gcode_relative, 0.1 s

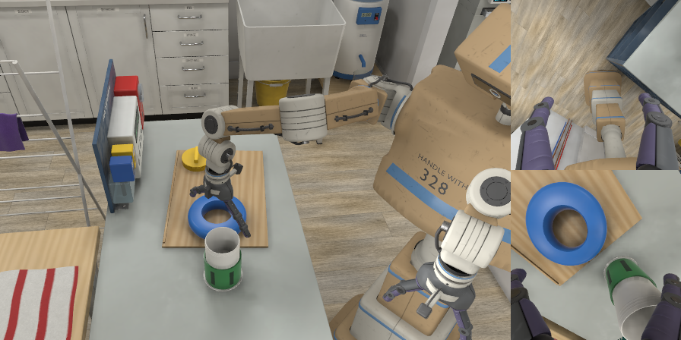R 381 -479 999, 0 0 -100, 0 100 0, 126, tips 0 -102 126, 0 102 129. L 402 77 1170, 0 0 -100, 0 -100 0, 126, tips 0 75 146, 0 -74 147. Base. Camera 933 108 1911, -56 -48 -68, -67 74 4

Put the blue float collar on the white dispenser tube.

T1 G91 G1 X-13.6 Y-16.3 Z-10.8
